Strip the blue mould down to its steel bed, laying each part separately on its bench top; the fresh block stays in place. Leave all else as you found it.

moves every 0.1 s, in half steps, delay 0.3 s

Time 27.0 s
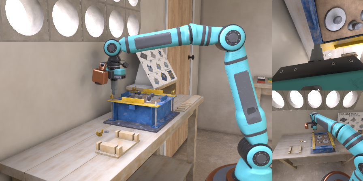C511 R472565544500600499589500454000

R502492451
R508486475
R506476498
R507466508
R518468511
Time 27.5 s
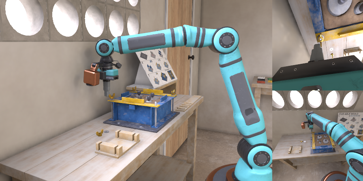C511 R464564536500600500589500453000

R529478515500500500533
R533490517
R529500515
R518514511
R510524505
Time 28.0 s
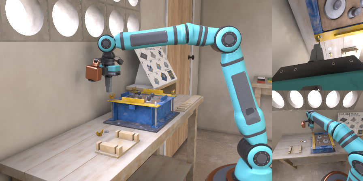C511 R467559537500600500589500453010

R504530502
R503532500
R503528500
R501520502
hold
